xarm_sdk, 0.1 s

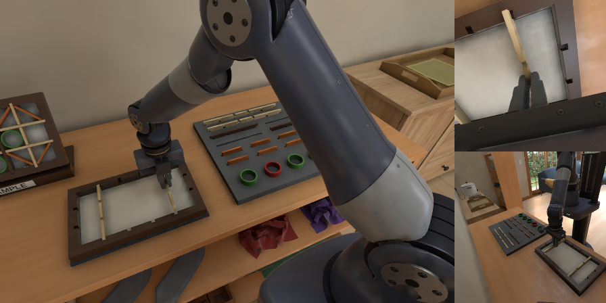R 499 263 56, 0 0 -100, 0 -100 0, 6. Base. Camera 6 302 605, 67 -30 -68, -41 -91 0
arm.set_servo_cartesian([499.2, 262.7, 55.7, -179.9, 0.0, -0.1])
arm.set_gripper_position(49)
base.move(0.0, 0.0, 0.0)

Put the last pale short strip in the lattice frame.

arm.set_servo_cartesian([499.5, 261.6, 51.8, -179.9, -0.1, -0.1])
arm.set_gripper_position(2)
